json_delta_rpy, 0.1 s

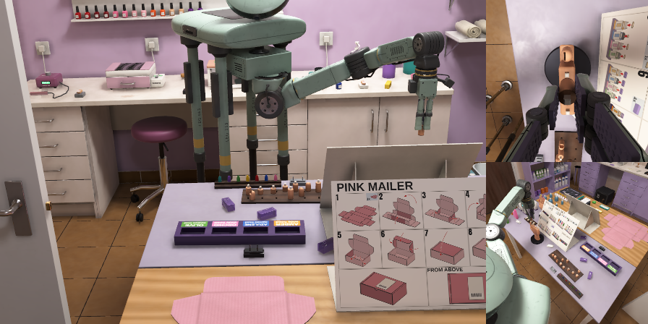R 798 183 247, 0 0 -100, 84 -55 0, 16. Base. Camera 1973 -1147 830, -80 47 -38, 52 86 -4

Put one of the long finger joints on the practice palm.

{"arm": {"position": {"x": -0.3, "y": -0.7, "z": -4.2}, "grip": 0.00}}
